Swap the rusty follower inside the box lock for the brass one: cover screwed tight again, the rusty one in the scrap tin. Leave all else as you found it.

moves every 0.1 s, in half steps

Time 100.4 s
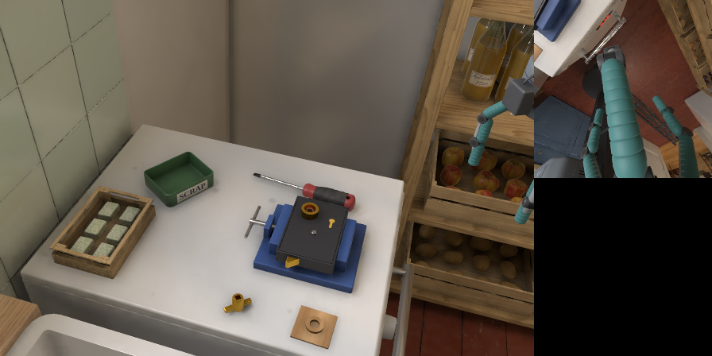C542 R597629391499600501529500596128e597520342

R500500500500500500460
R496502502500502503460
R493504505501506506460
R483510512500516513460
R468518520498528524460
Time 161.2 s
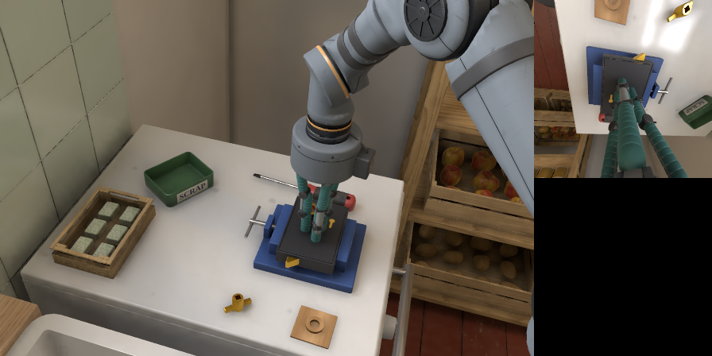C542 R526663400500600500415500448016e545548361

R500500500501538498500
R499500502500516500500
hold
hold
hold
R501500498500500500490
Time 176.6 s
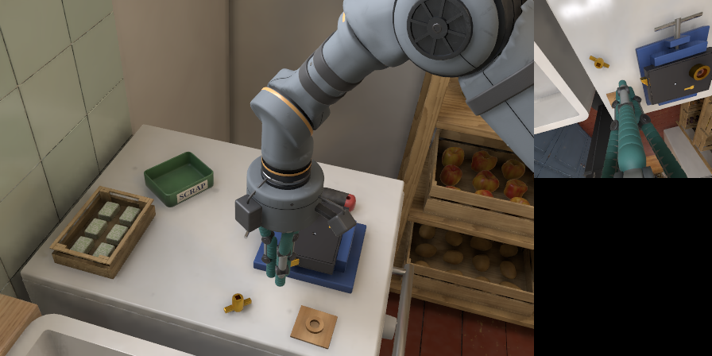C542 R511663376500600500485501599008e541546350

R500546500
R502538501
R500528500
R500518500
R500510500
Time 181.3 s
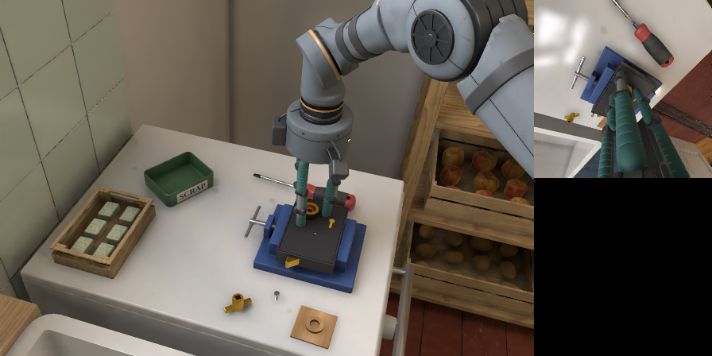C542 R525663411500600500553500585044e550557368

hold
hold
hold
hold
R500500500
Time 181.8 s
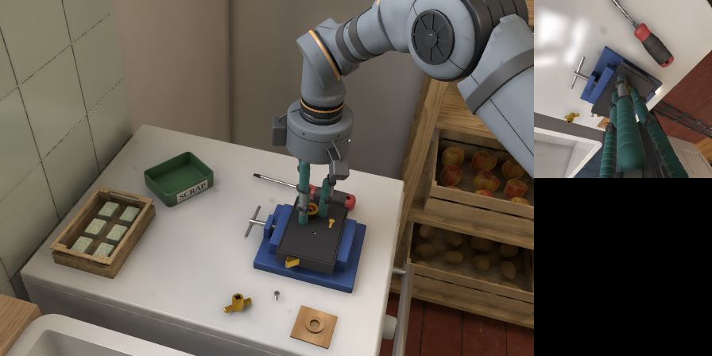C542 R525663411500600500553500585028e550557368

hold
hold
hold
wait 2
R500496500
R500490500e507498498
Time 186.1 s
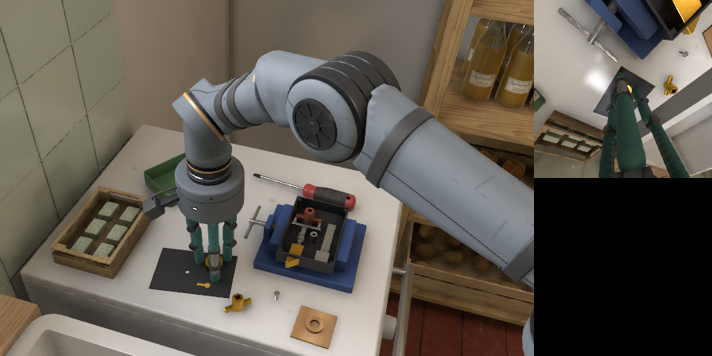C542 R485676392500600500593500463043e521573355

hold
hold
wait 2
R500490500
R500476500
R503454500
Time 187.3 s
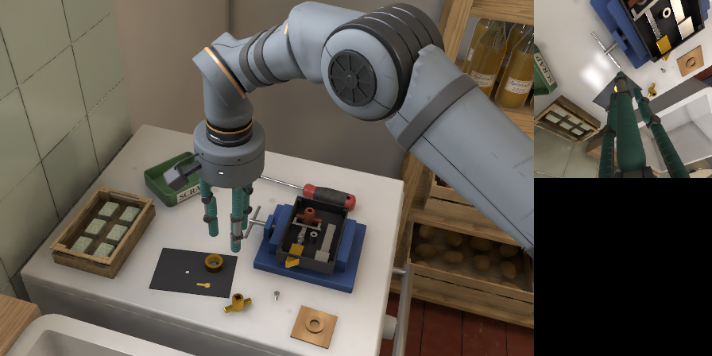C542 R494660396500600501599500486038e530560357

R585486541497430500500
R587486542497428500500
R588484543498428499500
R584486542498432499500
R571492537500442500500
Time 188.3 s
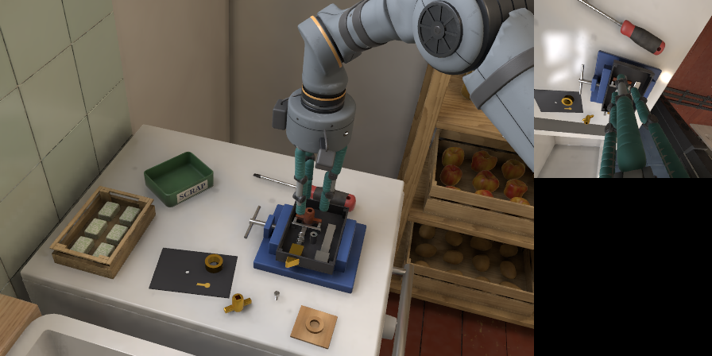C542 R525658411500600500573500569032e551555367

hold
hold
hold
hold
hold
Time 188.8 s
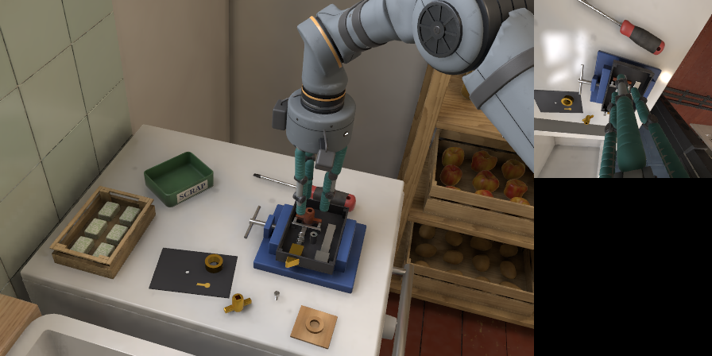C542 R525658411500600500573500568032e551555367

hold
R500506500
R500512500
R499520502
R499524502
R500520500
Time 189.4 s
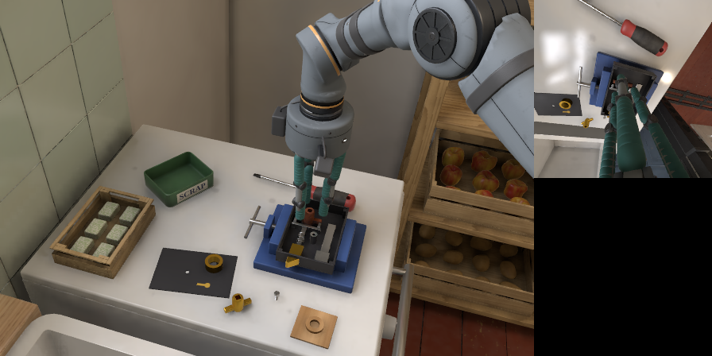C542 R525662411500600500573500568032e550557368

R500514500
hold
hold
R500500500500500500476
hold
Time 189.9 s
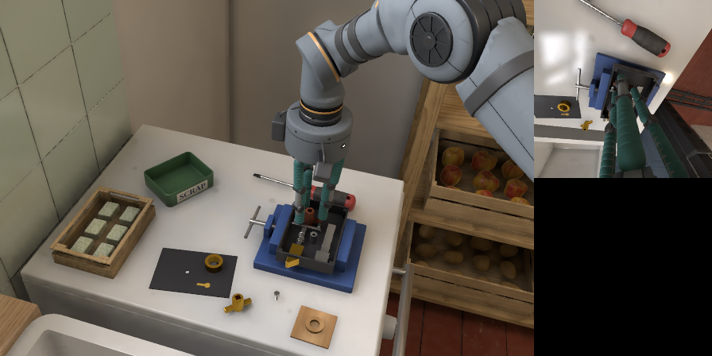C542 R525663411500600500573500568031e550558368

hold
hold
hold
hold
hold
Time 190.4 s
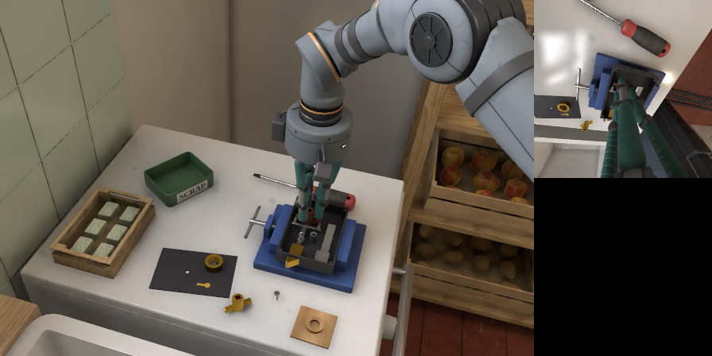C542 R525664411500600500573500568017e550558368

hold
hold
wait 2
R500496500
R500492500
R500484500
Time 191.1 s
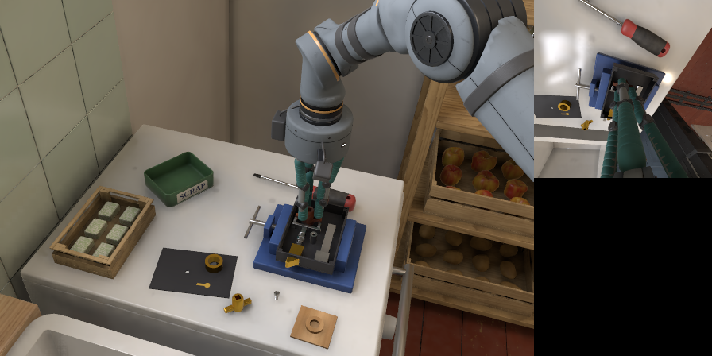C542 R525663411500600500573500568016e550558368

R500476500
R500472500
R500474500
R500480500
R500490500
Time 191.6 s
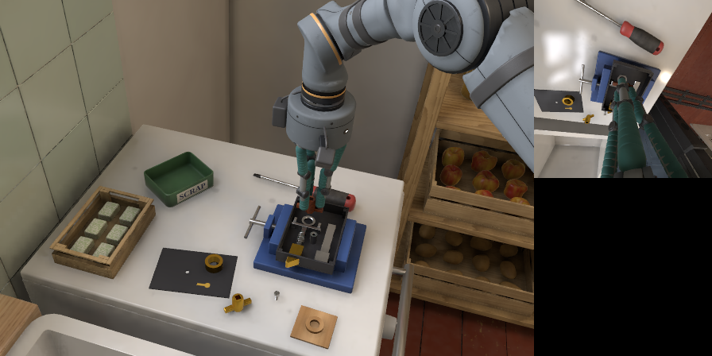C542 R525656411500600500573500568016e551554367

R500496500
hold
hold
R497490500502500501500
R490482502503498503500
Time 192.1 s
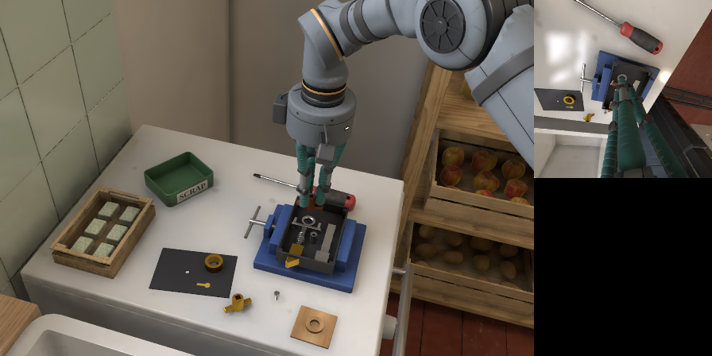C542 R525655412500600501573500568016e551553366

R472488513508492506500
R449500525514488511500
R422510540523482516500
R403514547529478521500
R393514552534476522500
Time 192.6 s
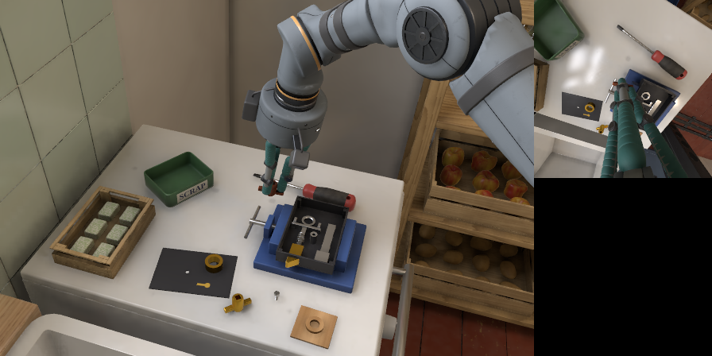C542 R506656421486597518562495578016e547555365

R392512554536476522500e475532495
R393512555538478520500e473538496
R393512555539478519500e467546496
R392512554540478517500
R393512552540480517500
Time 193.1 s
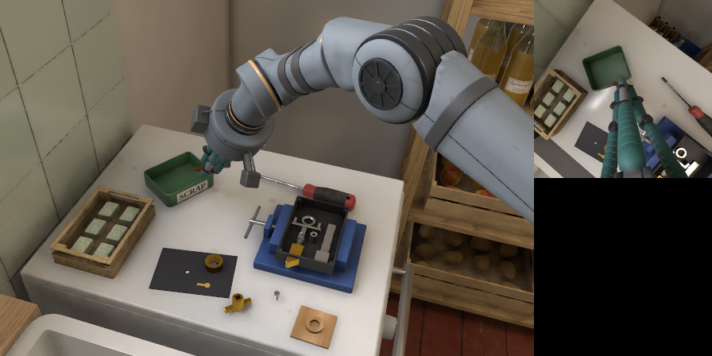C542 R478659435465583544547475584016e538567364

R406510550537482515500
R420506541532486511500
R449504528522492508500
R473502514512496504500
R491498508
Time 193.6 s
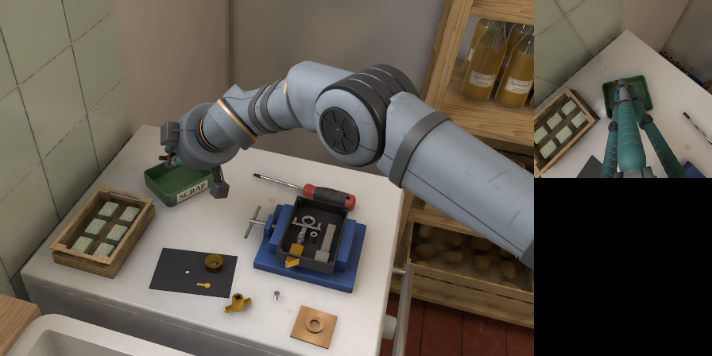C542 R463661443456570556542461582016e530580362

hold
hold
hold
R502508501
R503518503
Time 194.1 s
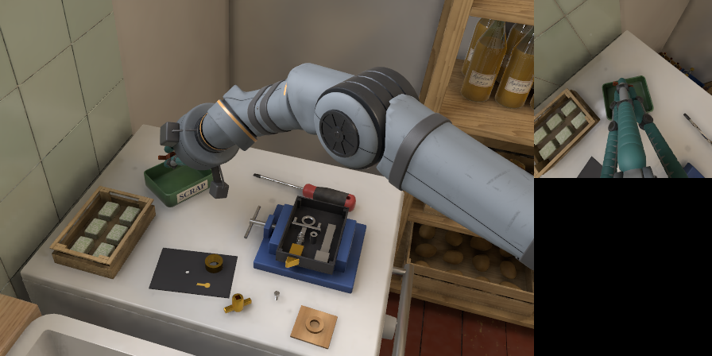C542 R463662443456570556542461582016e529581362

R506532502
R504538501
R504538501503500500500
R502528501
R500516500
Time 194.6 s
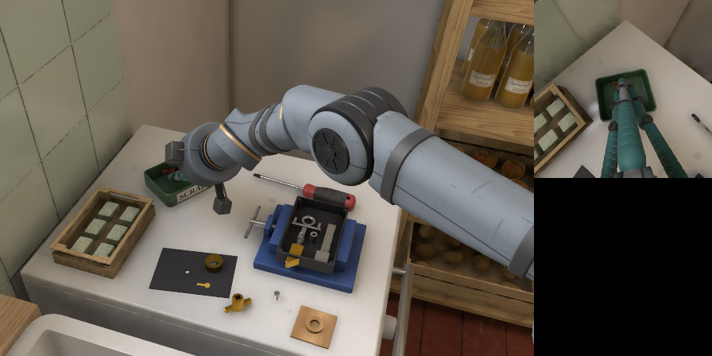C542 R464671443455569557542460582016e528587363

R500508500500500500511
R502504501
hold
hold
hold
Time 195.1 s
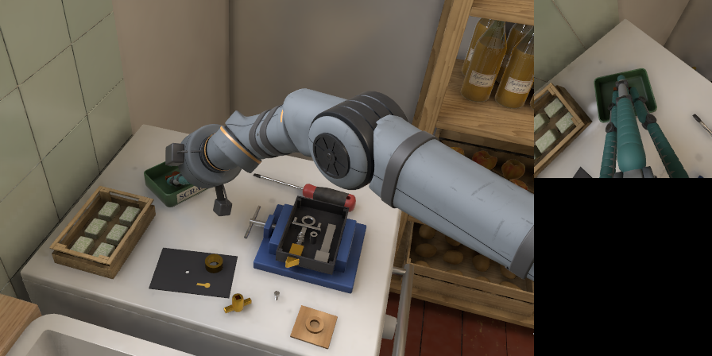C542 R464672444455569557542460581028e528589363

hold
hold
R500490500
R500476500
R500458500
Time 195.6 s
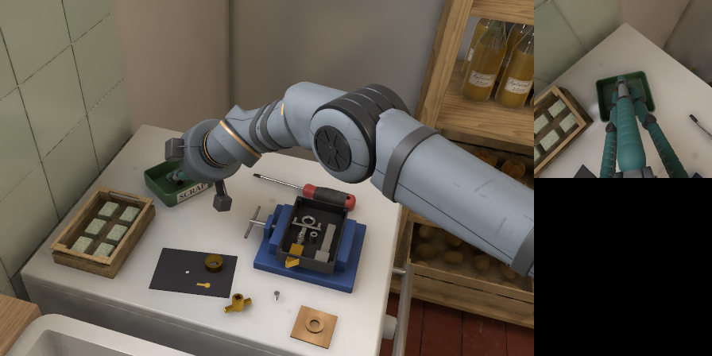C542 R464668444455569557542460582028e529586363

R501448496498500499500
R502458494
R507476488497500497500
R516494464492498491500
R527502435487494481506
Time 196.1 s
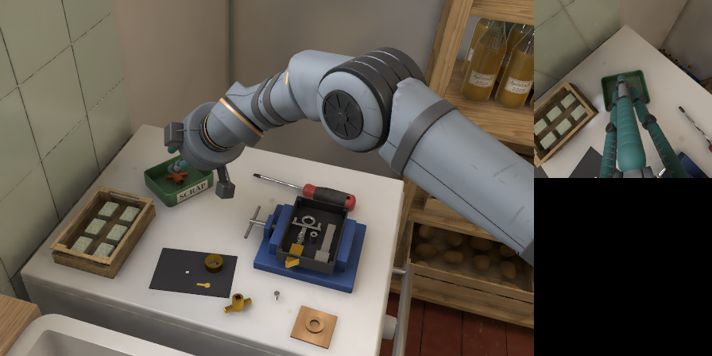C542 R466661438458574553539461584028e529575362

R540508406482492475500
R549508388476492473500
R554510379474490471500
R554510376473488470500
R553510378473488470500
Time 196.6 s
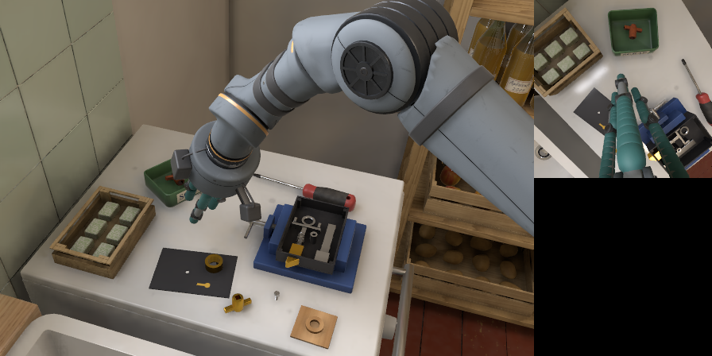C542 R479662408475591533522473594034e530558354

R553510378470488470500
R554510379469488472500e503478477
R553510381470488473500
R551508389472488475500
R541506402474490479500
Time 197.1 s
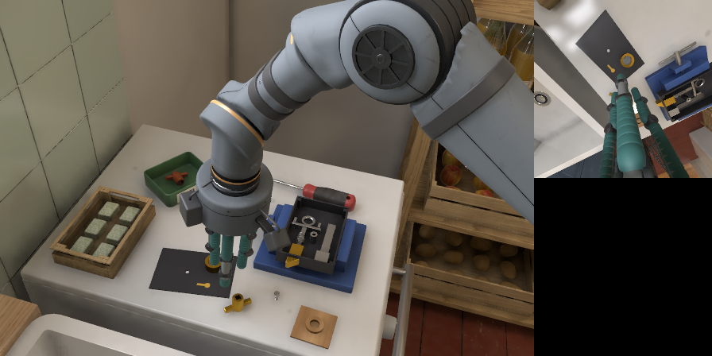C542 R492664377495600507508494600034e530550347

R528504433481494485500
R515502466489496491500
R506502487
hold
hold
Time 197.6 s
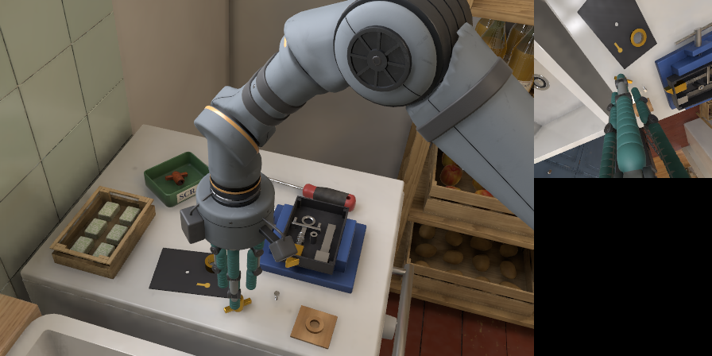C542 R495665370500600500505500600034e529549345

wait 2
R500502500
R500506500
R502514501
R502522501
R502526501
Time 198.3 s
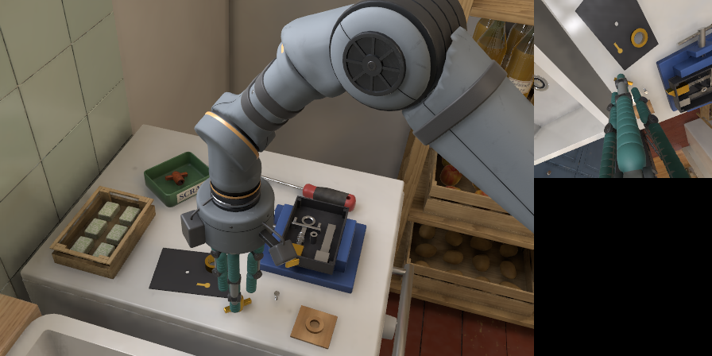C542 R495668370500600500505500600034e528551346

R502524501
R502516501
R502508501
hold
hold
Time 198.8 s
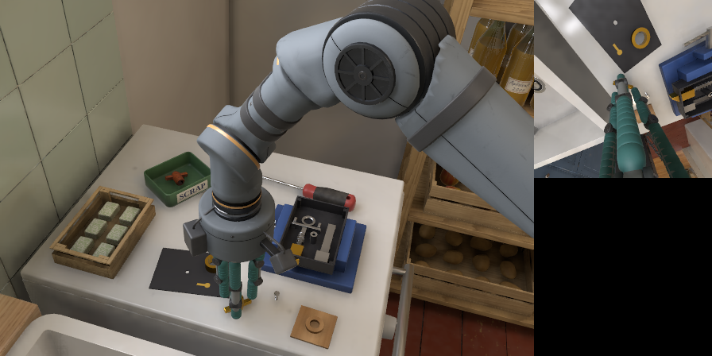C542 R495672371500600500505500600034e527554347

R498500499500502500474
hold
R500500500500500500500
hold
hold
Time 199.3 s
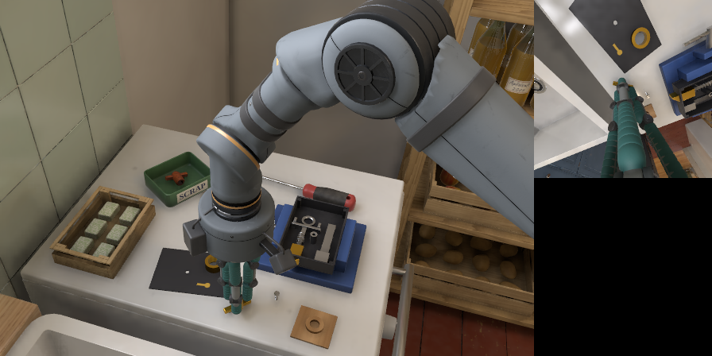C542 R495672371500600500505500600017e527554347

hold
hold
hold
hold
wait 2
R500496500
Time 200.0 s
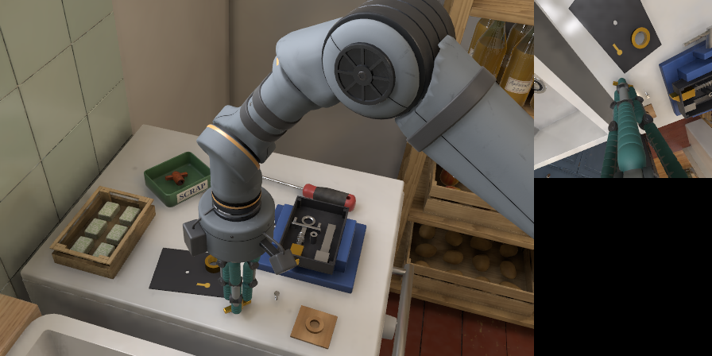C542 R495672371500600500505500600016e527554347

R500490500
R500480500
R500474500
R501478498
R500486500
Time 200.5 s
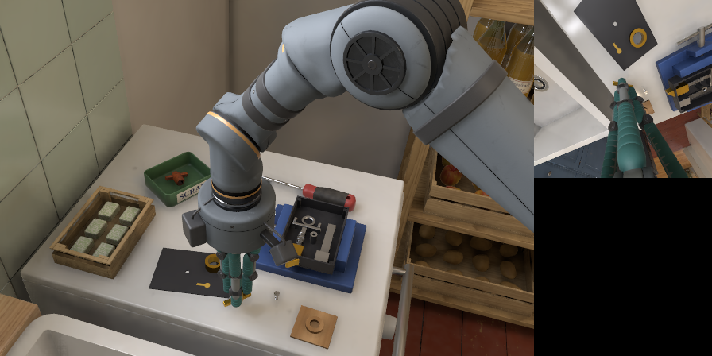C542 R495667371500600500506500600016e529551346

hold
hold
hold
R503484503
R507470508500504500500
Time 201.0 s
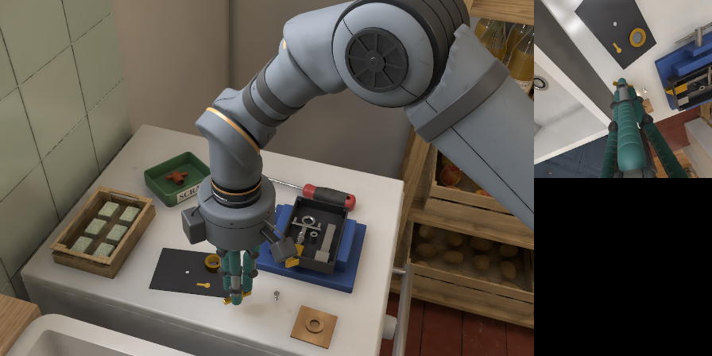C542 R495665371500600500505500600016e529549346

R520464526500516500500
R535466549500528500500
R550470572500540500500
R562476586500548500500
R565478594500552500500
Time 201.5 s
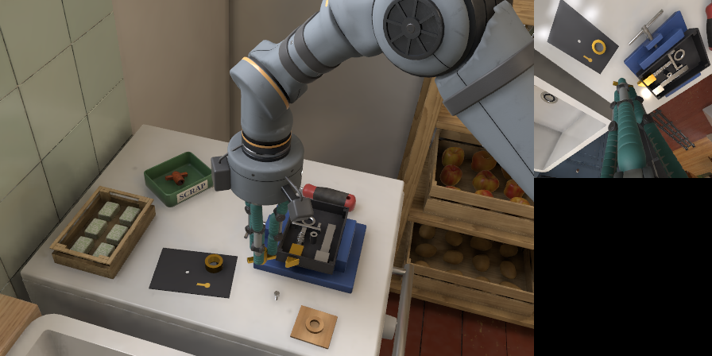C542 R506656385500600500534500594016e539546352

R567478595500552500500
R565482591501550498500
R562488586501548498500
R547504566503538500500
R532522546503526500500
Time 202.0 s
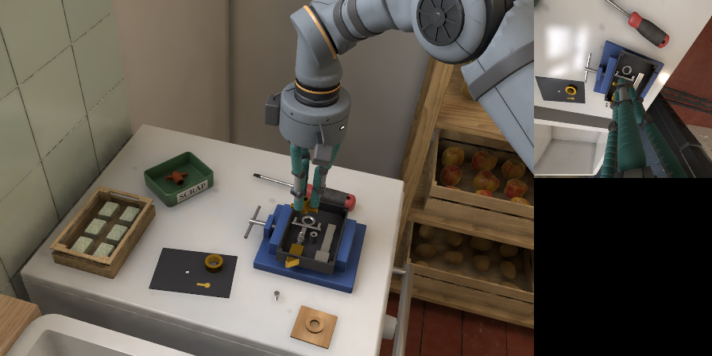C542 R523653408500600499571501570016e550551364

R515530523
R504528508500504500500
R500518500
R500508500
R498504499
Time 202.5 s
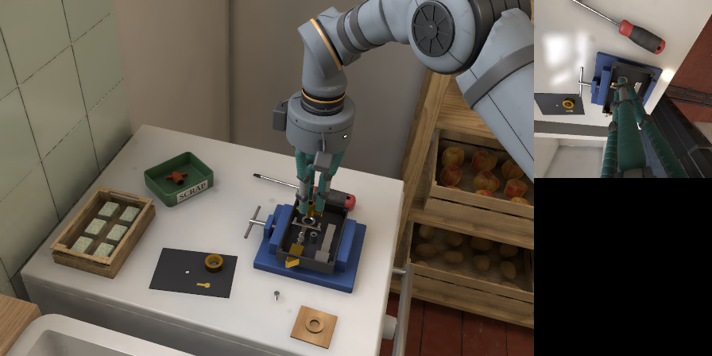C542 R525659411500600500575500566016e550555367

hold
hold
hold
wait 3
R500502500
R502506501
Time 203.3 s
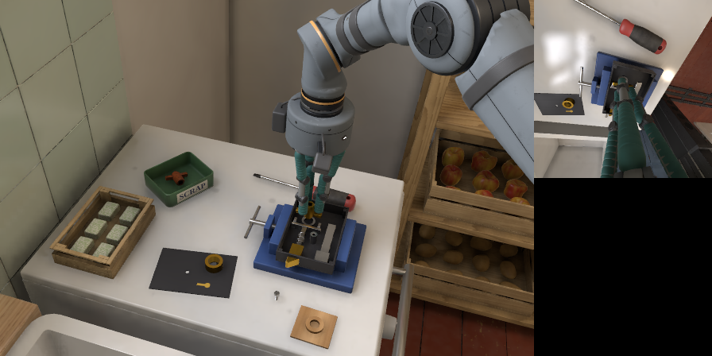C542 R525660411500600499575500566016e550555367

R502510501
R500510500
R500510500502498501500
R500508500
R500508500500500500500
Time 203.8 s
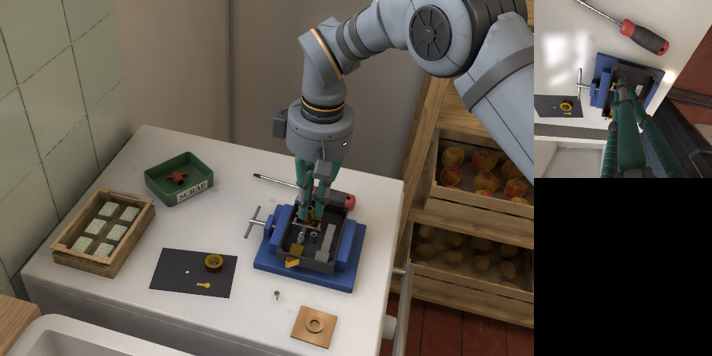C542 R525662411499600500575500567016e550556368

R500508500
R500508500
hold
R500502500
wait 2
R500500500
R500500500500500500514
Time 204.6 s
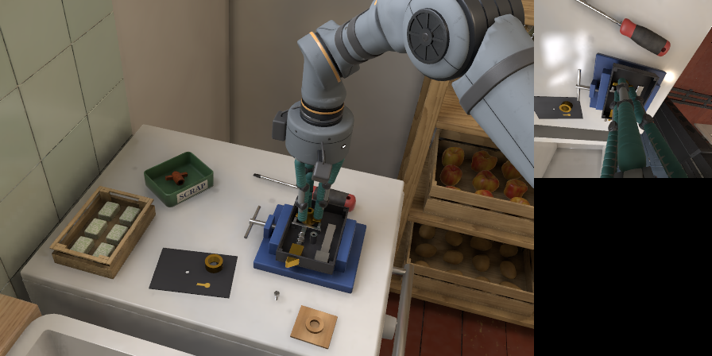C542 R525663411500600500575500566016e549557368

hold
R500498500
hold
hold
hold
hold
